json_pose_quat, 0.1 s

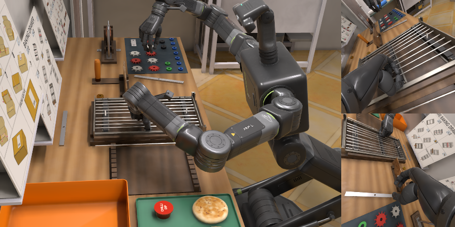R 473 -332 971, 0 0 -100, 63 77 0, 22, tips 15 28 124, 24 65 125, 6 65 125, -10 40 66, -21 40 59. L 520 80 858, -16 0 -99, -1 100 0, 0, tips 18 -36 106, 19 -53 108, 6 -45 63, -10 -43 56, -22 -41 51. Base. Camera 639 1454 1803, -12 -83 -54, -99 11 5
{"right": {"position": [0.473, -0.332, 0.971], "rotation": [0.000, -0.337, -0.942, -0.001], "gripper": 0.022, "thumb": [0.015, 0.028, 0.124], "index": [0.024, 0.065, 0.125], "middle": [0.006, 0.065, 0.125], "ring": [-0.010, 0.040, 0.066], "little": [-0.021, 0.040, 0.059]}, "left": {"position": [0.520, 0.080, 0.858], "rotation": [0.081, 0.004, -0.997, 0.002], "gripper": 0.000, "thumb": [0.018, -0.036, 0.106], "index": [0.019, -0.053, 0.108], "middle": [0.006, -0.045, 0.063], "ring": [-0.010, -0.043, 0.056], "little": [-0.022, -0.041, 0.051]}, "base": [0.000, 0.000, 0.000]}

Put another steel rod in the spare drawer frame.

{"right": {"position": [0.474, -0.333, 0.971], "ring": [-0.010, 0.041, 0.065], "little": [-0.022, 0.039, 0.059]}, "left": {"position": [0.519, 0.080, 0.858], "gripper": 0.002, "thumb": [0.018, -0.032, 0.106], "index": [0.019, -0.058, 0.108], "middle": [0.006, -0.044, 0.064]}}
